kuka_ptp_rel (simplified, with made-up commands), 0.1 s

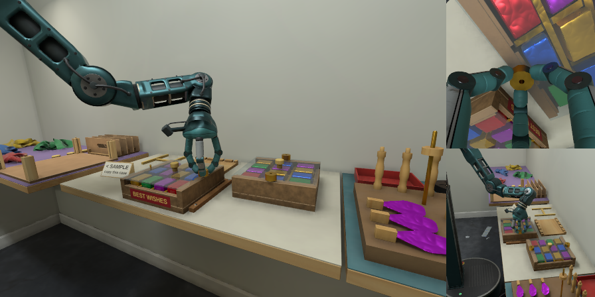R joints 42 33 65 -40 -111 -77, 370 -351 83, 0 -1 -100, 91 42 -1, 23, tips 0 -19 152, 18 10 152, -17 10 152. Torso joints 747. Base. Camera -111 -645 261, 88 42 -21, 42 -91 -4

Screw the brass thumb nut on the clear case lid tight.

PTP_REL {A1 0.15, A2 0.43, A3 -0.76, A4 0.50, A5 -0.62, A6 1.30}
GRIP(8.3)
